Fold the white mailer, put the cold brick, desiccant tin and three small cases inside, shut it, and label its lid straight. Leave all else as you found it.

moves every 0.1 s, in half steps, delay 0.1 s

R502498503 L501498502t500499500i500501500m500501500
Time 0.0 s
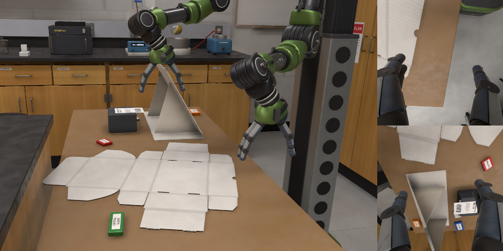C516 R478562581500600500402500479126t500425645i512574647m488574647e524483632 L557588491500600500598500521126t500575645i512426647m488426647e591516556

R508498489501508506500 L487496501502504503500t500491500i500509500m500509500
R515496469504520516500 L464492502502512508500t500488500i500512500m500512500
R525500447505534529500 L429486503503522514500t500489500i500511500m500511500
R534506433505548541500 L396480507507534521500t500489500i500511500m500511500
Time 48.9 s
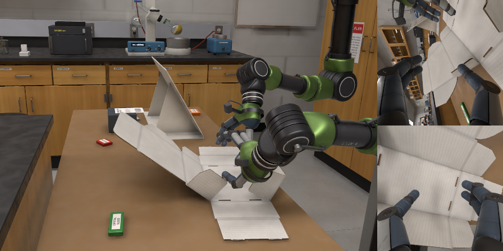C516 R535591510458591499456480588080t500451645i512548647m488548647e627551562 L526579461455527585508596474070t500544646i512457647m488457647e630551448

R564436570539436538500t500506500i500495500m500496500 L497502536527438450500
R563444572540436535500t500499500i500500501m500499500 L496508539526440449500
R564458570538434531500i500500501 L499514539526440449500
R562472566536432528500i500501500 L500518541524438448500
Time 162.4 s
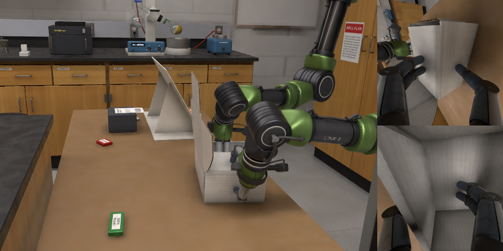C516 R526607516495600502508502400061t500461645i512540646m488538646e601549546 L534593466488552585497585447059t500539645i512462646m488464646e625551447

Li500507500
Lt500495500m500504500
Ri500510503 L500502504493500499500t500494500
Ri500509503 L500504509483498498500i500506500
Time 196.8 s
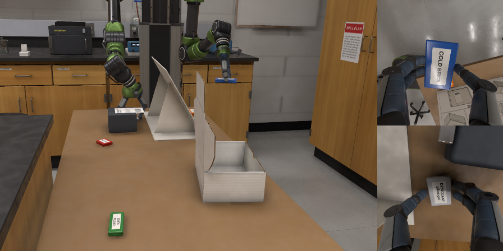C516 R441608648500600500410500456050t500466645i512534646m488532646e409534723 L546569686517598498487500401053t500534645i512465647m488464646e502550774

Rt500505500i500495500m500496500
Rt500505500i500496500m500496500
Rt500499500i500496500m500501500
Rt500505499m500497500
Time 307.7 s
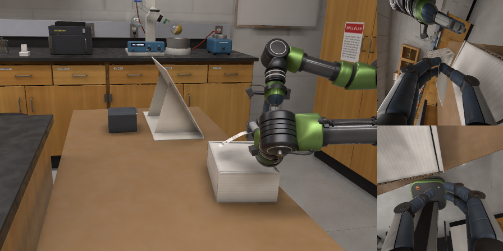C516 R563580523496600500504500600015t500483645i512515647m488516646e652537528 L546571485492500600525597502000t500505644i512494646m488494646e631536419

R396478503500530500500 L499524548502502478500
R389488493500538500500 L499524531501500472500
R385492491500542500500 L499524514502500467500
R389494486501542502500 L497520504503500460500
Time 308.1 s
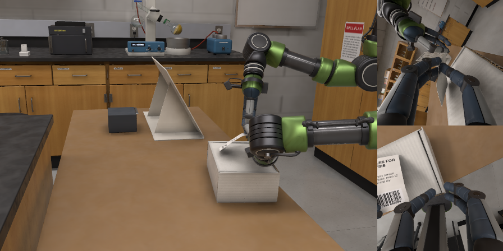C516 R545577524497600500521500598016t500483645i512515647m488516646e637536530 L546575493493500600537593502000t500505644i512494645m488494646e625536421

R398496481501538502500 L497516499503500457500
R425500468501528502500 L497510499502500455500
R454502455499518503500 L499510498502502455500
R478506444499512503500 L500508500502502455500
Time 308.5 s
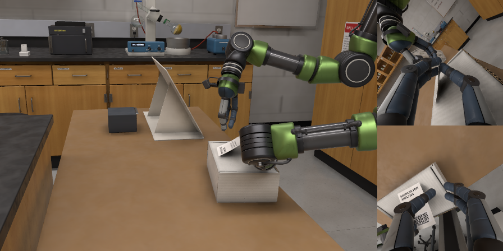C516 R529577520498600502539500592016t500483645i512515647m488516646e624533530 L545578493493500600559581504000t500505644i512494645m488494646e619534422

R491506439 L502510499502500455500
R496506440500504500500 L500508500502500455500
R499506448500504500500 L502508499503500457500
R499504466 L500506500503500464500
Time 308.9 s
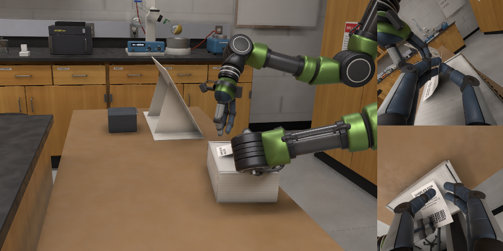C516 R527578510497600502543500590016t500483645i512515647m488516646e622533528 L545579493493500600577563505000t500505644i512494645m488494646e613533423

L502504499502500471500
L500502500
L503500501
R502498499
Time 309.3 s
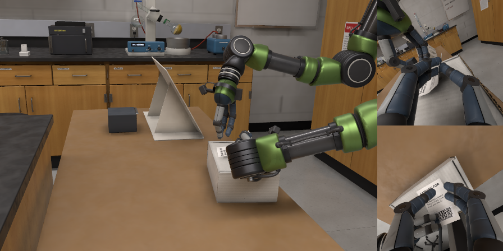C516 R527579507497600502544500590016t500483645i512515647m488516646e622533527 L544580493493500600586550506000t500505644i512494645m488494646e609532423

R502498499
hold
hold
L502500499501500497500
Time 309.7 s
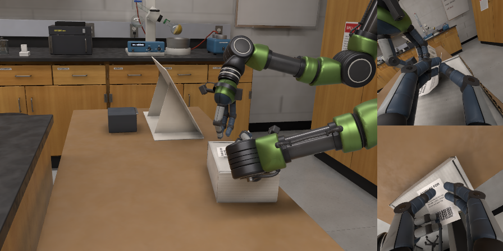C516 R527579507497600501544500590016t500483645i512515647m488516646e622533527 L544580493493500600586550506000t500505644i512494645m488494646e609531424

L502500499500498496500
L502498499501496490500
L503498498501492486500
L503498498502492483500
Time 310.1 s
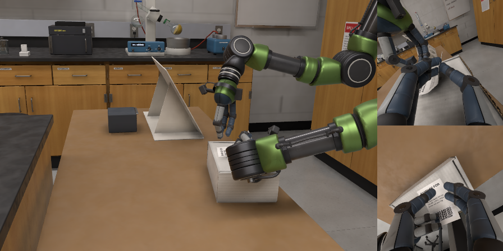C516 R527579507497600501544500590016t500483645i512515647m488516646e622533527 L544580493492500600588547507000t500505644i512494645m488494646e609531423

L503498498502492483500
L503498501501494486500
L503500501501494490500
hold
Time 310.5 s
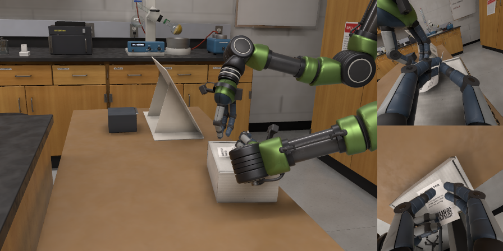C516 R527579507497600501544500590016t500483645i512515647m488516646e622533527 L544580493488500599592539511000t500505644i512494645m488494646e610532423

hold
L502498499
hold
hold
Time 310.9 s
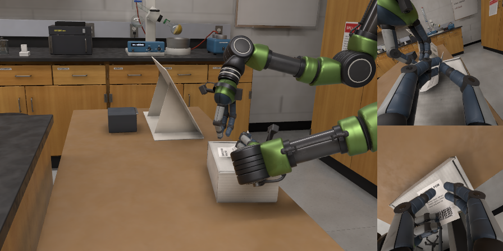C516 R527579507497600501544500590016t500483645i512515647m488516646e622533527 L544580493487500599592537513000t500505644i512494645m488494646e611532423

L502498499500498500500
L502498499500496500500
L500496500503492501500
L500496500505488502500
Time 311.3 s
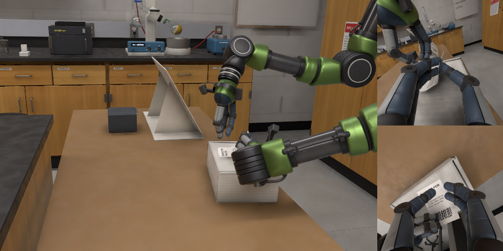C516 R527579507497600501544500590016t500483645i512515647m488516646e622533527 L544580493485500599592537514000t500505644i512494645m488494646e611532423

L500496500505486502500
L500496500505484502500
L500496500504488500500
L500496500504492500500
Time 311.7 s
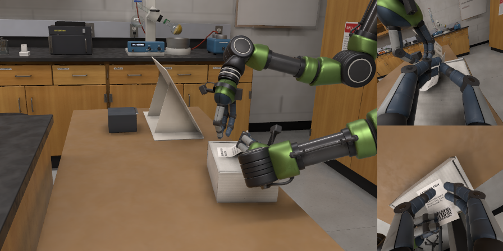C516 R527579507497600501544500590016t500483645i512515647m488516646e622533527 L544580493478497597590537522000t500505644i512494645m488494646e615533422

hold
hold
L504498500500498500500
L507498501500496500500
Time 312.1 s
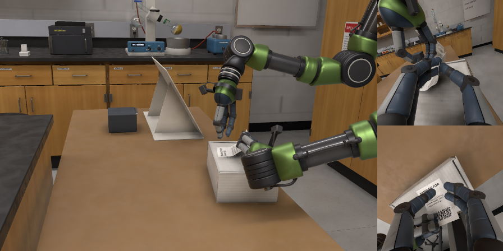C516 R527579507497600501544500590016t500483645i512515647m488516646e622533527 L544580493475495597590537525000t500505644i512494645m488494646e616534422

L510498501
L510498501501496502500
hold
hold
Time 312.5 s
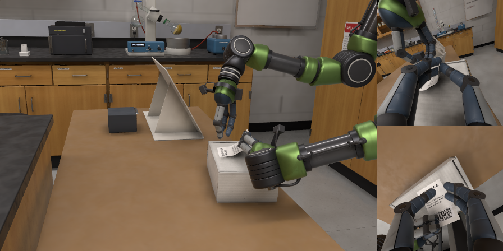C516 R527578507497600501544500590016t500483645i512515647m488516646e622533527 L545579493473495596589537527000t500505644i512494645m488494646e619534422

hold
hold
hold
L500500500500498500500
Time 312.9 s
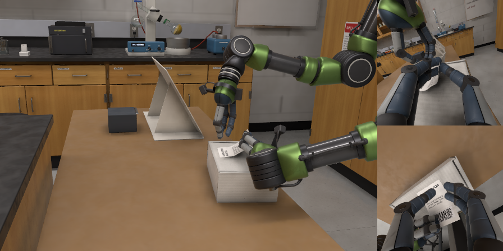C516 R527579507497600501544500590016t500483645i512515647m488516646e622533527 L545579493473495596589537527000t500505644i512494645m488494646e619535422

L500500500499494503500
L498500501
L498498501499494503500
L499498498499494503500
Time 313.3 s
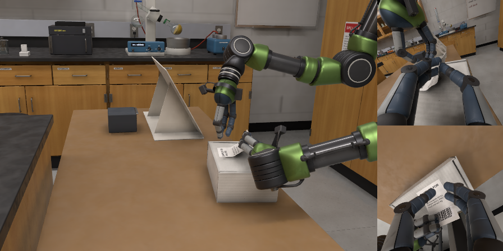C516 R527579507497600501544500590016t500483645i512515647m488516646e622533527 L544580493471495595588538529000t500505644i512494645m488494646e620535422

hold
L502500499
L503498501500500500500
L505498502
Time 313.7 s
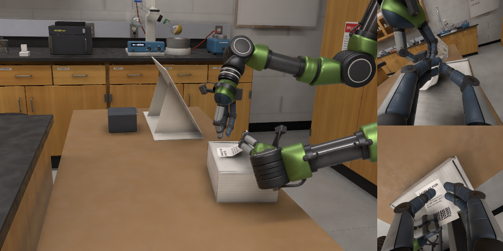C516 R527579507497600501544500590016t500483645i512515647m488516646e622533527 L544580493469495595587539531000t500505644i512494645m488494646e622535421

L507498501
hold
hold
hold
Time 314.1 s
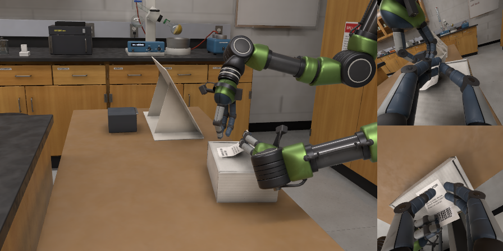C516 R527579507497600501544500590016t500483645i512515647m488516646e622533527 L545580493469495595587539531000t500505644i512494645m488494646e622535421

hold
R504508486
R503518473
R505528460
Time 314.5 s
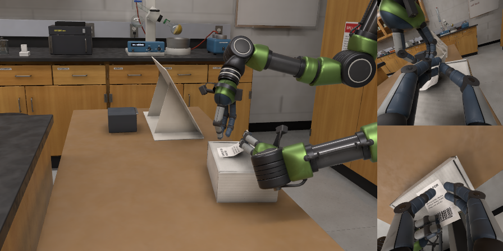C516 R527579506497600501544500590016t500483645i512515647m488516646e622533527 L545580493469495595587539531000t500505644i512494645m488494646e622535421

R504534459
R505534468
R504530482
R503524494
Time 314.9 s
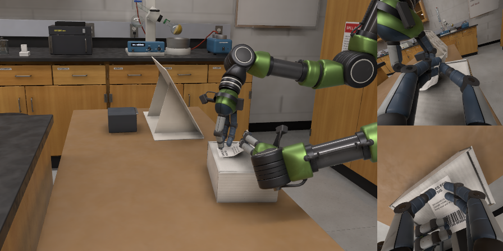C516 R527585500497600502544500590016t500483645i512515647m488516646e623533525 L545580493469495595587539531000t500505644i512494645m488494646e622535421

R502518499
R502514499 L500498500
R502512499
R502514499
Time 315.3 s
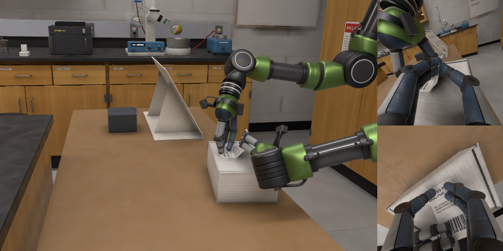C516 R527587500497600501544500590015t500484645i512515647m488516646e623533525 L545580493469495595587539531000t500505644i512494645m488494646e622535421

R503518501t500499501
hold
hold
Rt500498502
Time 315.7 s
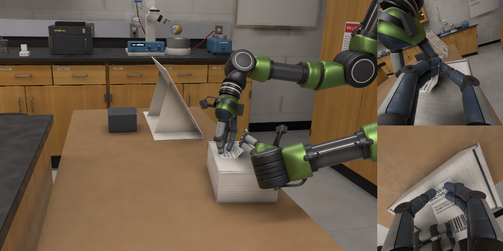C516 R527587500497600501544500590015t500484645i512516646m488517646e623533525 L545579493469495595587539531000t500505644i512494645m488494646e622535421

Rm500499501
Rt500497502
hold
Rt500496502m500498501
hold
Rt500495502 Lt500489495i500511495m500512494
Lt500501500i500501500m500501500
Rt500495502 Lt500502500i500499500m500499500
Lt500503500i500497500m500497500
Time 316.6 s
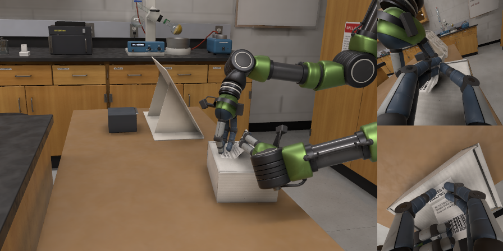C516 R527587500497600501544501590015t500484645i512516647m488516647e622533525 L545579493469495595587539531000t500506644i512494646m488494646e621535421

Rt500494502m500498500 Lt500503500i500496500m500496500
L500500500t500507500i500492500m500492499
Lt500509501i500493501m500493500
Lt500510501
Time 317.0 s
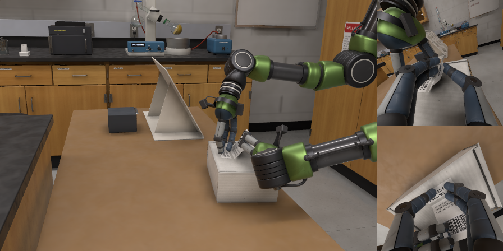C516 R527587500497600501544501590015t500484645i512516647m488516647e622533525 L545579493469495595587539531003t500510644i512490646m488489646e621535421

Rt500494502 Lt500508501i500497501
Lt500506501
hold
Rt500493502 Li500499500
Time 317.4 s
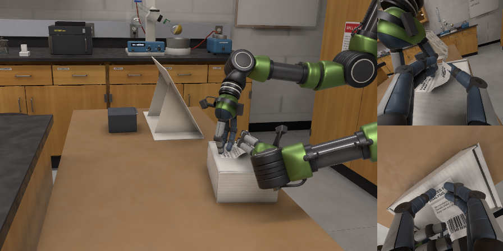C516 R527587500497600501544501590015t500484645i512516647m488516647e622533525 L545579493469495595587539531018t500520645i512485647m488484646e621535421

Rt500493503i500501500
Lt500499500
L504498500500502500500
L512494500498506501500t500498500
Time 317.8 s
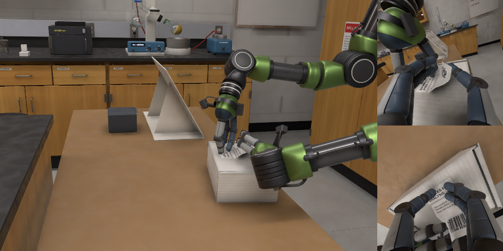C516 R527587500497600501544501590015t500484645i512516646m488516646e622533525 L545579493469495595587539531020t500521646i512484647m488484646e621535421

Rt500492503 L519490501497508502500t500498500
L525488500495510503500
L528490501494512506500t500498500
L531492501495514507500
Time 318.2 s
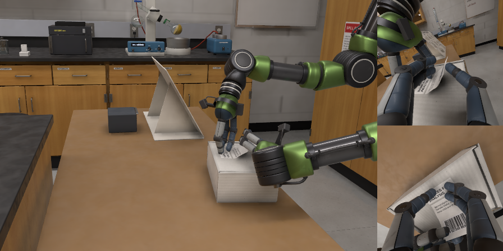C516 R527587500496600501544501590015t500484645i512516647m488516647e622533525 L547578493472496596588540527017t500518646i512484647m488484646e623535421

L539496501494514510500
Rt500491503 L550498500493514513500
L556500498493512516500
L558500497495510516500
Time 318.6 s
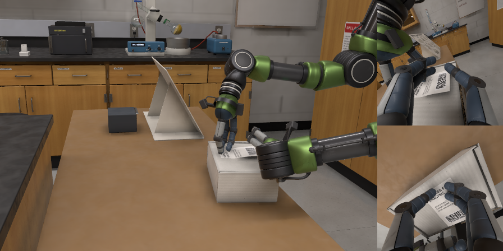C516 R527587500496600501544501590015t500484645i512516647m488516647e622533525 L553578493480499598587546519016t500517646i512484647m488484646e627536421

L548500496496508514500
Rm500499501
Rt500491503
hold
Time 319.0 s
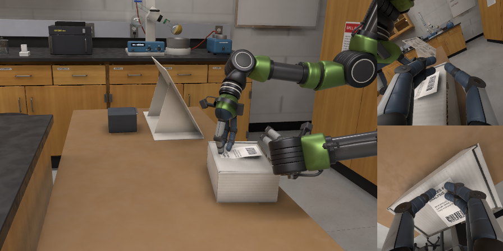C516 R527587500496600501544501590015t500484645i512516647m488515647e622533525 L562577493485500599584553513016t500517646i512484647m488484646e634537419

Rt500491503
Rm500501500
hold
L500500500
Rt500490503 L500502500
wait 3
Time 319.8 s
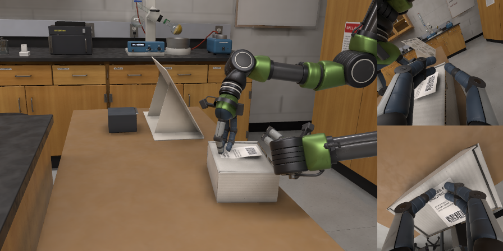C516 R527587500496600500544501590015t500484645i512516647m488516646e622533525 L562578493485500599584553513016t500517646i512484647m488484646e634537419

R504508500t500485503i500504500m500505501 L500494479498498505500t500504500i500496500m500496500
R504498500t500482503i500506500m500508501 L503488457495496512500t500512500i500488500m500488500
R504486500t500481502i500505500m500509500 L503482427491494521500
R503480498502498499500t500484502m500505500 L501480408487492530500
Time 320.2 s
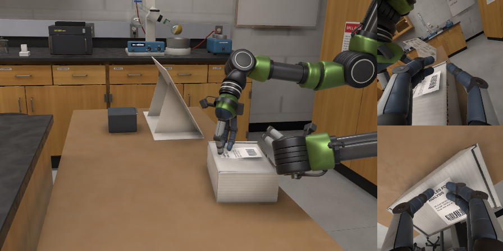C516 R527587500497600501544501590027t500476647i512520647m488520647e623533525 L562577489484501599582556513028t500524646i512478647m488478646e636537419

R512480498503490501500t500492500m500501499 L495480393480490538500
R526486497501480502500t500507499m500499500 L490482387477486545500
R543492499500466500500t500511498 L484484385474484549500
R554498498500456500500t500511498 L481488387474484551500
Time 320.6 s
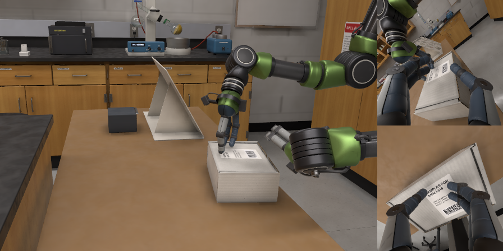C516 R530585499496600501538500593037t500468647i512522647m488523647e624533525 L561574471477507597567574511039t500529646i512472647m488473646e645537418

R549504498500458500500 L482490402477486545500
R540512498500468500500 L487492423481488536500
R525516500500480500500 L492494452
R512520500 L496498477
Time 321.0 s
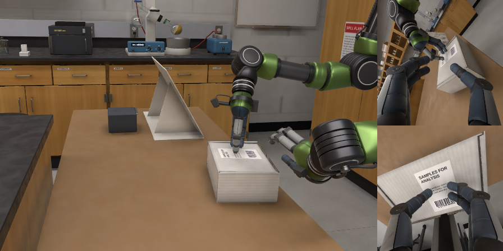C516 R537585499496600501517500599029t500476645i512522647m488522647e628534526 L557572456467512594547588505040t500529646i512472647m488472646e650536420

R505520502 L498500492497498504500
R503520501
hold
hold
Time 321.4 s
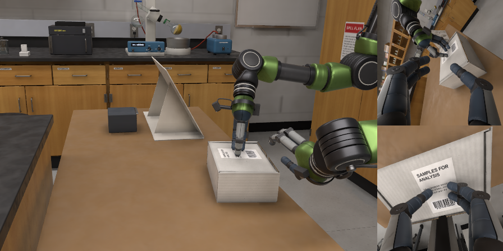C516 R538588499496600500514500599028t500477645i512522647m488523647e628534526 L557572454466513593544590504040t500529646i512472647m488472646e651536421

R503502501m500499500
R503494501
R503486501
R505478502 L503498501
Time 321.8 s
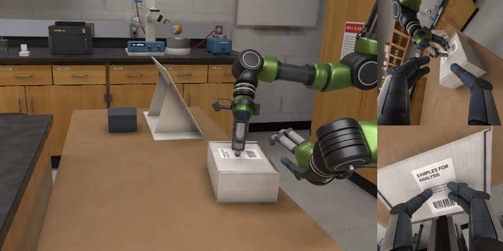C516 R538588499496600500514500599028t500477645i512522647m488522646e628534526 L557572454466513593544590504040t500529646i512472647m488472646e651536421

R522480502
R540488503
R552500503
R552506503
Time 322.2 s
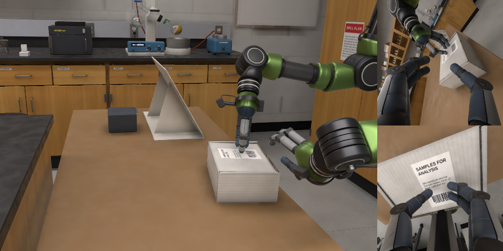C516 R541585499496600501514500599028t500477645i512522647m488522646e631535526 L557572454466513593544590504040t500529646i512472647m488472646e651536421

R539514504
R523520501
R509520500
R504520500
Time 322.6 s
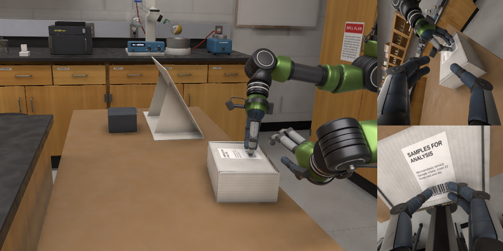C516 R547587500496600501514500599028t500477645i512522647m488522646e638536527 L557572454466513593544590504040t500529646i512472647m488472646e651536421

hold
hold
hold
hold
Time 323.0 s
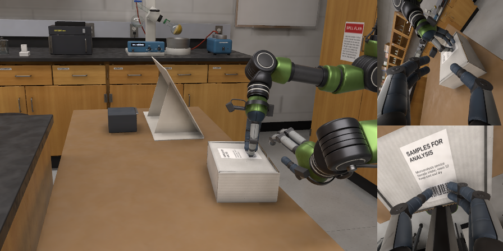C516 R547588500496600500514500599028t500477645i512522646m488522646e638536527 L557572454466513593544590504040t500529646i512472647m488472646e651536421

hold
R503494501t500489501i500510500m500510501
R503476501t500485501i500514500m500514501
R503458501t500484500i500514500m500516500
R504442503t500494500i500505500m500506500
R505440518501498502500t500501500m500500499
